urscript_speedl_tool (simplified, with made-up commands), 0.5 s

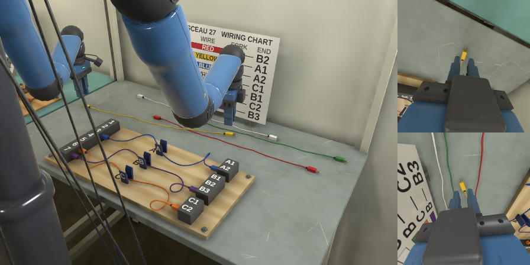R 102 618 1073, 1 100 0, -35 0 -94, 20. L -456 618 1289, 0 100 0, 36 0 93, 20. Base. Camera 1534, 0 53 85, 100 0 0

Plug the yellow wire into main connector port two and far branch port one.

right: speedl(in_tool([-0.009, -0.005, 0.083, 0.00, -0.01, -0.24]), a=5)
right: rq_move(201)
left: speedl(in_tool([-0.017, 0.000, 0.085, -0.01, 0.00, 0.10]), a=5)
left: rq_move(201)
set_base([0.000, 0.000, 0.000])
